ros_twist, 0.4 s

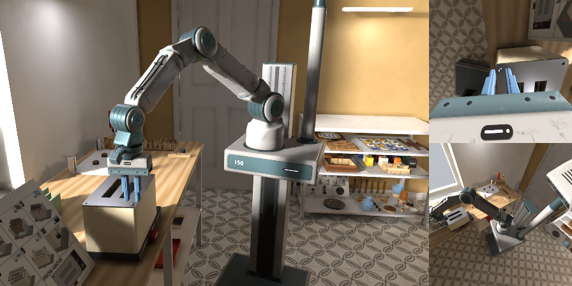R 615 -234 205, 0 0 -100, 32 -95 0, 19. Base. Camera 1325 303 623, -89 -36 -29, -38 92 1

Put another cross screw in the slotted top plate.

twist: {linear: {x: -0.216, y: -0.088, z: 0.015}, angular: {x: 0.00, y: 0.00, z: 0.00}}
gripper: {position: 0.022}
cmd_vel: {linear: {x: 0.000, y: 0.000}, angular: {z: 0.000}}
